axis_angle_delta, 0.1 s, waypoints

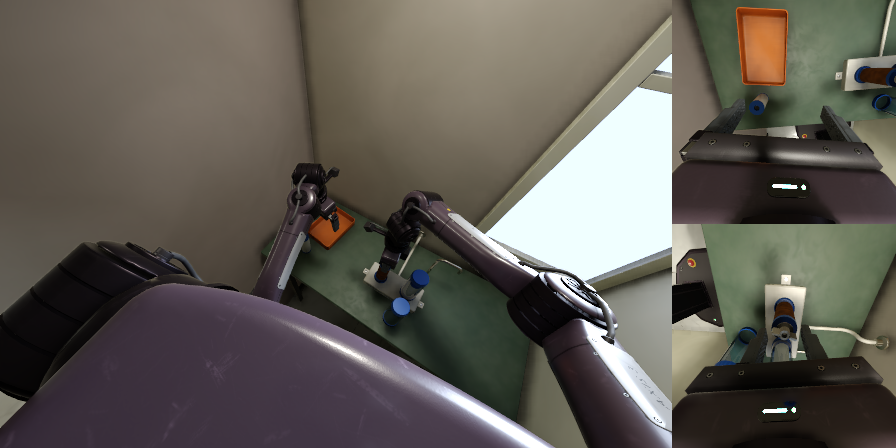R 481 24 166, 0 0 -100, 100 2 0, 48. L 496 271 246, 15 -5 -99, -30 -95 0, 110. Base. Camera 121 33 850, 51 25 -82, 45 -89 0

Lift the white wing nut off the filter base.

right position: -0.1 0.1 0.0; rotation: -0.03 -0.01 -1.00 15.5
left position: 0.0 0.0 0.0; rotation: -0.70 0.71 0.04 0.3
base: 0.0 0.0 0.0
